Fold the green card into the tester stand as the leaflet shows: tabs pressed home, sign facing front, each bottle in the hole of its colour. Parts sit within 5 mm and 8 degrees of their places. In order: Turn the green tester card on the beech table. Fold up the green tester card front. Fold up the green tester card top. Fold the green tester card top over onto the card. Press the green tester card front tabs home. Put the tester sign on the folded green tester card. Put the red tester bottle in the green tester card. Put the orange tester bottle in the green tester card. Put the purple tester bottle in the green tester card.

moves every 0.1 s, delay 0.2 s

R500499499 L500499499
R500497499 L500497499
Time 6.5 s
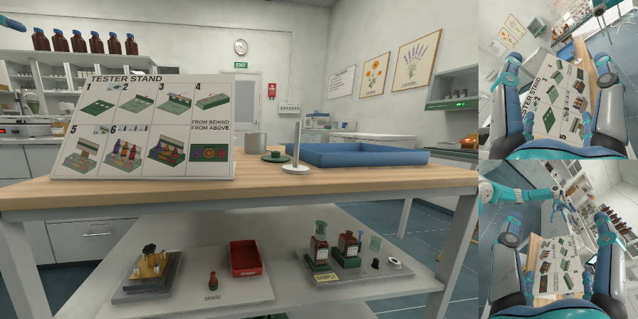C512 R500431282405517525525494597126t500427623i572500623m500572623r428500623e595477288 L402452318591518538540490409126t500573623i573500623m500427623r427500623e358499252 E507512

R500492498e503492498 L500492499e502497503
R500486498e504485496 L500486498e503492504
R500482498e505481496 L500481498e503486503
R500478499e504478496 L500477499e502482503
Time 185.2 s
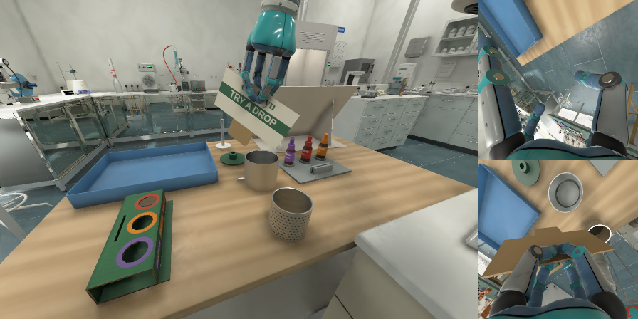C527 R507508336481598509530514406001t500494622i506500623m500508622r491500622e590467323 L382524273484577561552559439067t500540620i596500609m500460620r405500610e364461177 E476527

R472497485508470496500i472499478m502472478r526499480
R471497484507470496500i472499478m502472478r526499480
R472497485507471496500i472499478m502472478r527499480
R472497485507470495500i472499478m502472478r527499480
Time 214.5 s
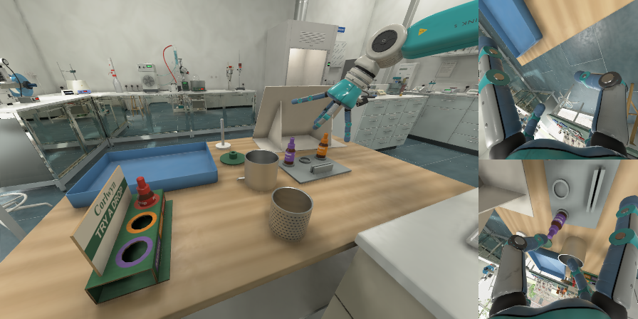C527 R562530374454586523456500410046t500470623i596500608m500530623r404500609e624471302 L382524273484577561552559439067t500540620i596500609m500460620r405500610e364461177 E476527

R549510524501509501500
R533515520501507500500
R516519516500504500500
R505514510
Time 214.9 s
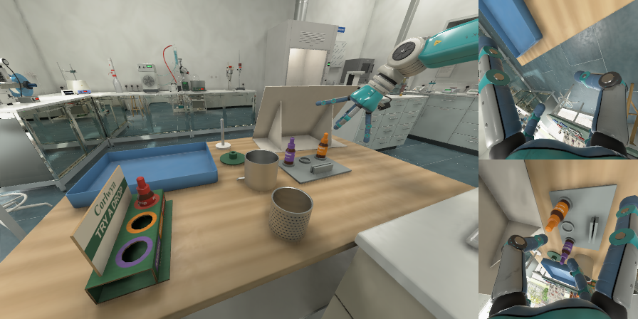C527 R585536386456585530444500417046t500470623i596500608m500530623r404500609e625475301 L382524273484577561552559439067t500540620i596500609m500460620r405500610e364461177 E476527

hold
hold
hold
hold
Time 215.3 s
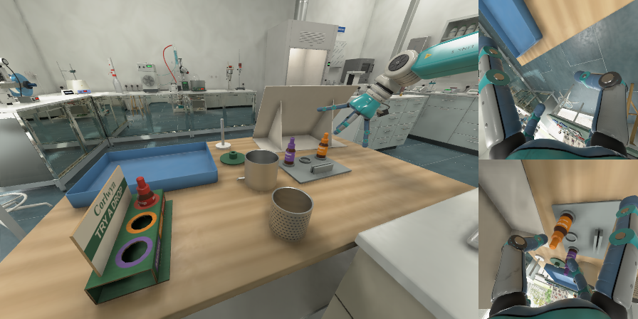C527 R586540389456585530443500418046t500470623i596500608m500530623r404500609e623479303 L382524273484577561552559439067t500540620i596500609m500460620r405500610e364461177 E476527

hold
hold
hold
R496506502
R493513506
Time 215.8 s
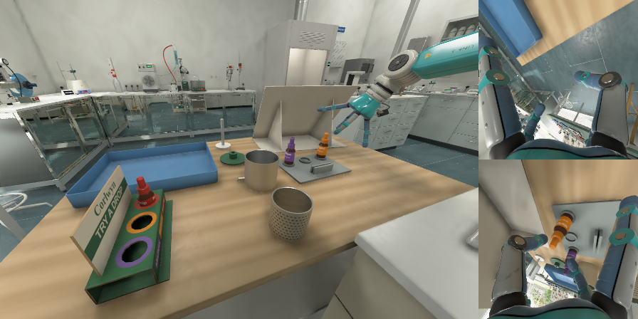C527 R586539389456585530443500418046t500470623i596500608m500530623r404500609e623479303 L382524273484577561552559439067t500540620i596500609m500460620r405500610e364461177 E476527

R491515507
R492513506
R493511504
R494510504
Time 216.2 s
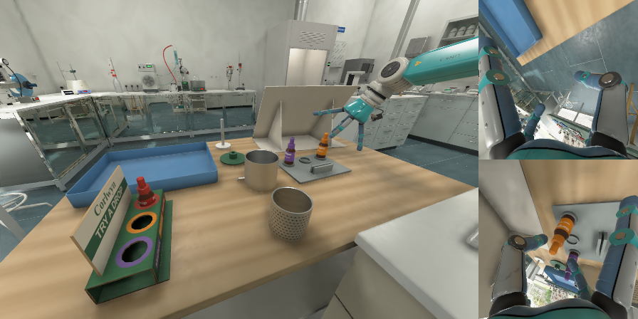C527 R584544391456585530443500418046t500470623i596500608m500530623r404500609e620482305 L382524273484577561552559439067t500540620i596500609m500460620r405500610e364461177 E476527

R494510504
R495510503
R497505501
R500501500
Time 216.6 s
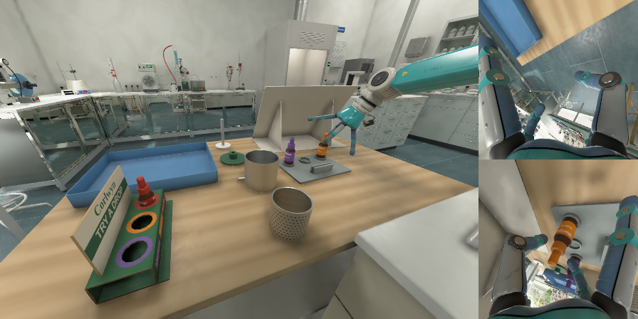C527 R581549393456585530443500418046t500470623i596500608m500530623r404500609e617486308 L382524273484577561552559439067t500540620i596500609m500460620r405500610e364461177 E476527

hold
Rt500504500m500495500
hold
Rt500504500m500495500
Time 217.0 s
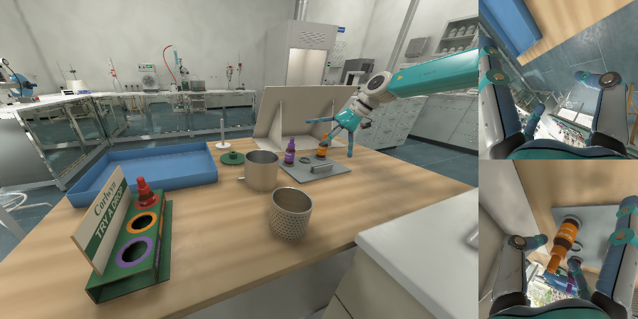C527 R580551393456585530443500418045t500471623i596500608m500529623r404500609e615487308 L382524273484577561552559439067t500540620i596500609m500460620r405500610e364461177 E476527

Rt500504500m500495500
Rt500504500m500495500
Rt500504500m500495500
Rt500504500m500495500
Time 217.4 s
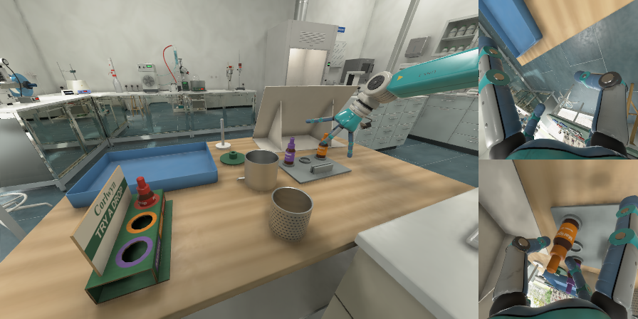C527 R580551393456585530443500418034t500476623i596500608m500524623r404500609e615487308 L382524273484577561552559439067t500540620i596500609m500460620r405500610e364461177 E476527

Rt500504500m500495500
Rt500504500m500494500
Rt500504500m500494499
Rt500504500m500496499
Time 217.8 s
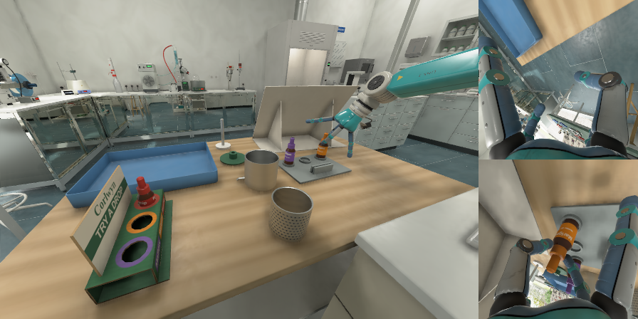C527 R580551393456585530443500418023t500481623i596500608m500517624r404500609e616487308 L382524273484577561552559439067t500540620i596500609m500460620r405500610e364461177 E476527

Rt500503499m500495498
Rt500507496i497500503m500488494r502500502
Rt500510494i495500504m500482490r505500504
Rt500510494i495500504r506500505
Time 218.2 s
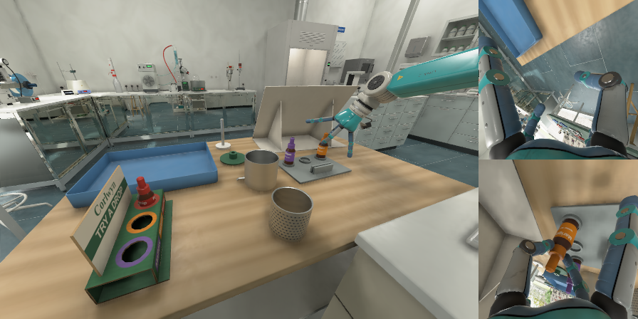C527 R580551393456585530443500418020t500483623i596500608m500516624r404500609e616487308 L382524273484577561552559439067t500540620i596500609m500460620r405500610e364461177 E476527

Rt500511495i495500504m500483491r505500504
Ri495500504r505500504
Ri495500504r505500504
Ri494500504r505500504
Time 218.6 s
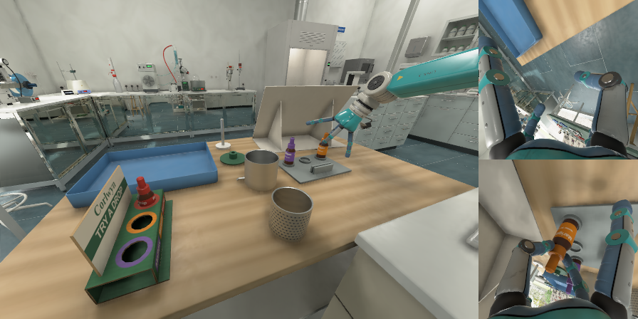C527 R580551393456585530443500418018t500483623i590500614m500515623r411500614e615487308 L382524273484577561552559439067t500540620i596500609m500460620r405500610e364461177 E476527

R500494500i494500504r503500502
R500488500
R500481499i496500503r501500500
R501476499
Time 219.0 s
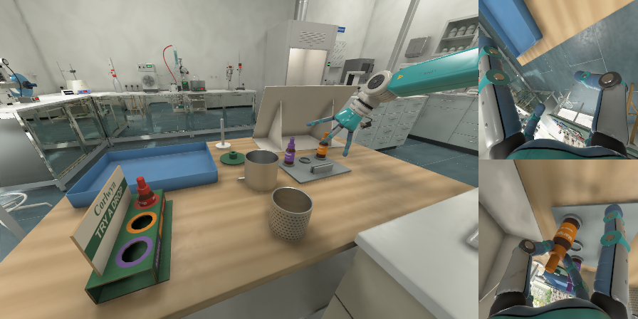C527 R580550394456585530443500418018t500483623i584500618m500515623r415500618e615487308 L382524273484577561552559439067t500540620i596500609m500460620r405500610e364461177 E476527

R498474496i499500500r503500502
R493473490501499500500i503500498r505500503
R486473482500497500500e512477491
R480474475500495500500r502500501
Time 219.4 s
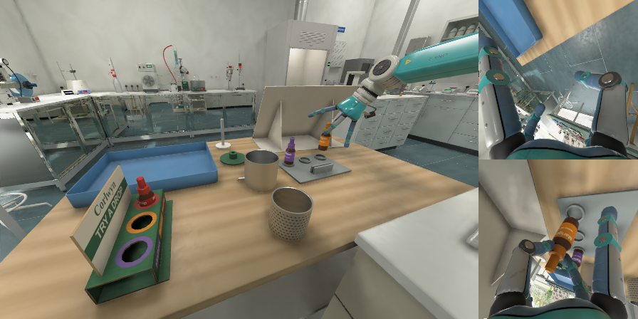C527 R579541392456585530443500418018t500483623i581500620m500515623r417500618e618482307 L382524273484577561552559439067t500540620i596500609m500460620r405500610e364461177 E476527

R474476470500494500500
R468479467500493500500m500484492r501500500
R462481466500492501500
R457483464500492501500
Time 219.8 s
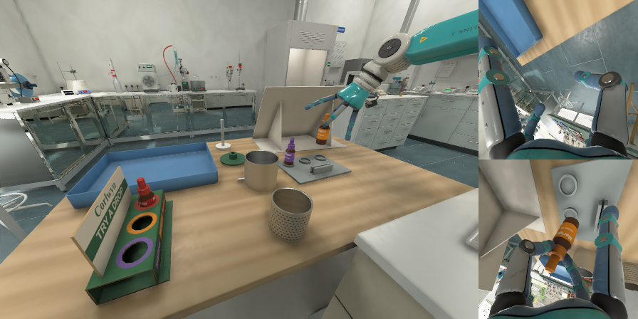C527 R568530379454585527451501413018t500483623i583500619m500515623r421500620e624471302 L382524273484577561552559439067t500540620i596500609m500460620r405500610e364461177 E476527

R453485463499491500500r503500501
R451488463499491500500
R450491464500491500500
R449493465500490500500
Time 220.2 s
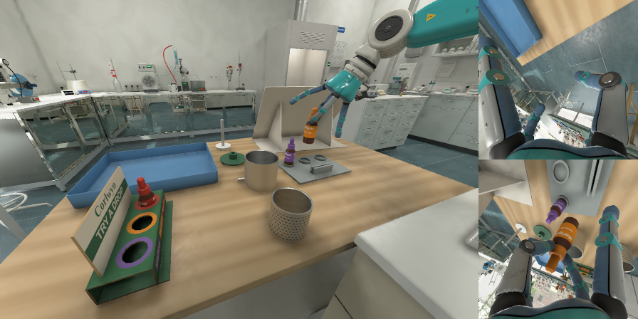C527 R548524364451585520462500407018t500484623i583500619m500515623r424500621e624468302 L382524273484577561552559439067t500540620i596500609m500460620r405500610e364461177 E476527

R448495466500490501500
R447497466500491501500
R447499466500491500500
R448500467500491500500e470509523
